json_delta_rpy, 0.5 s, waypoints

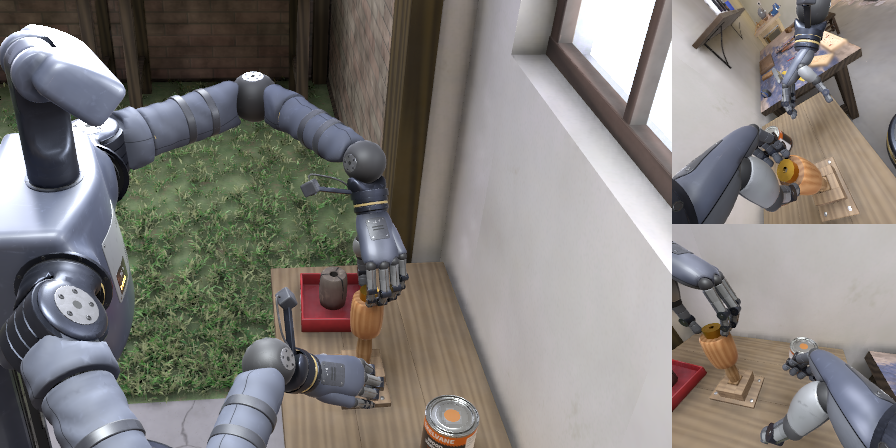R 461 -110 169, 8 57 -82, 99 -13 0, 85, tips 15 -3 125, 21 96 125, 4 96 125, -12 97 122, -28 97 106. L 529 37 227, 0 0 -100, -17 99 0, 38, tips 15 -20 125, 21 -73 126, 4 -73 126, -12 -73 121, -28 -75 109. Base. Camera 294 -1014 1117, 13 81 -57, 99 -13 4

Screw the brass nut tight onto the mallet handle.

{"right": {"position": {"x": 0.0, "y": -0.3, "z": -0.1}, "thumb": {"thumb_x": 0.1, "thumb_y": -0.7, "thumb_z": -0.1}, "index": {"index_x": 0.0, "index_y": 0.6, "index_z": -0.1}, "middle": {"middle_x": 0.0, "middle_y": 0.2, "middle_z": 0.0}, "ring": {"ring_x": 0.0, "ring_y": 0.2, "ring_z": 0.0}, "little": {"little_x": -0.3, "little_y": 1.5, "little_z": -0.4}}, "left": {"position": {"x": 0.1, "y": -2.4, "z": -0.6}, "rotation": {"roll": 0.0, "pitch": 0.1, "yaw": 44.0}, "thumb": {"thumb_x": -0.2, "thumb_y": 0.2, "thumb_z": 0.0}, "index": {"index_x": 0.0, "index_y": 0.6, "index_z": 0.0}, "middle": {"middle_x": 0.0, "middle_y": 0.3, "middle_z": -0.1}, "ring": {"ring_x": 0.0, "ring_y": -0.8, "ring_z": 0.0}, "little": {"little_x": 0.0, "little_y": -0.8, "little_z": 0.0}}, "base": {"forward": 0.2, "left": 0.0, "turn_left": 0.0}}
